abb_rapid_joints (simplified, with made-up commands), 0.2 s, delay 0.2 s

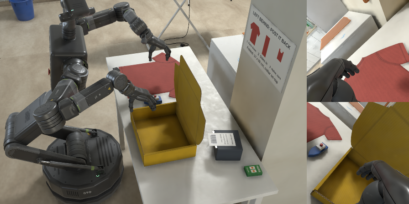R joints 81 115 -53 137 95 -63 24, 325 -394 147, 0 0 -100, 100 7 0, 76, tips 15 1 124, 21 92 126, 4 94 125, -12 94 122, -28 96 106. L joints 105 19 -79 105 61 -93 76, 508 -16 138, 0 0 -100, -99 13 0, 77, tips 15 -1 124, 21 -92 126, 4 -94 125, -12 -94 122, -28 -96 106. Torso joints 177. Base. Camera 94 -1519 1187, 19 73 -66, 97 -25 0
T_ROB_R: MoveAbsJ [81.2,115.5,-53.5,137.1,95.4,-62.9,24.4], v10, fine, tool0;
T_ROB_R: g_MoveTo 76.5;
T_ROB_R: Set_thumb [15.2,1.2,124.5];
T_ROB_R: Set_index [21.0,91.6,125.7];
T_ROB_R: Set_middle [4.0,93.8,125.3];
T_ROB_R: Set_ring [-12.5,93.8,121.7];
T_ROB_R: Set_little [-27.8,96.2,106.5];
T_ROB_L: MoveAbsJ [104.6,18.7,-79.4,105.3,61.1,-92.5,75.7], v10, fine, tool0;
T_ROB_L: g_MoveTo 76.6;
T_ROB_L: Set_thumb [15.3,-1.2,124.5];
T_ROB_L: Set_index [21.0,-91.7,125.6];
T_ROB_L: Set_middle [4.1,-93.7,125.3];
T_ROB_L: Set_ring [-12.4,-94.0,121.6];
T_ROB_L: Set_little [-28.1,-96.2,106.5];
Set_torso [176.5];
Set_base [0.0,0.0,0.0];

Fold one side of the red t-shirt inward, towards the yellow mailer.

T_ROB_R: MoveAbsJ [75.6,90.8,-43.7,136.2,84.5,-75.1,37.2], v500, fine, tool0;
T_ROB_R: g_MoveTo 40.5;
T_ROB_R: Set_thumb [15.1,21.4,124.3];
T_ROB_R: Set_index [21.0,73.4,125.6];
T_ROB_R: Set_middle [4.0,74.4,125.3];
T_ROB_R: Set_ring [-12.5,74.3,121.7];
T_ROB_R: Set_little [-27.6,79.6,109.0];
T_ROB_L: MoveAbsJ [101.1,31.0,-76.8,108.8,64.6,-82.2,56.6], v300, fine, tool0;
T_ROB_L: g_MoveTo 40.4;
T_ROB_L: Set_thumb [15.3,-20.8,124.3];
T_ROB_L: Set_index [21.0,-73.0,125.5];
T_ROB_L: Set_middle [4.1,-74.3,125.3];
T_ROB_L: Set_ring [-12.4,-74.5,121.6];
T_ROB_L: Set_little [-27.2,-79.2,109.1];
Set_base [-0.2,-0.1,0.0];
